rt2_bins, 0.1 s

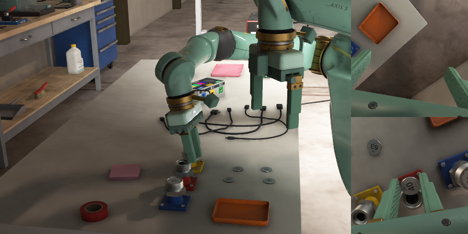R 582 -102 87, -14 15 -98, 69 72 1, 29. L 540 173 273, 0 0 -100, 0 100 0, 110. Camera 1031 935 582, -34 -88 -33, -93 37 -4

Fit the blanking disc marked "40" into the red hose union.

0 133 121 126 128 128 128 199 128 128 128 128 128 128 0
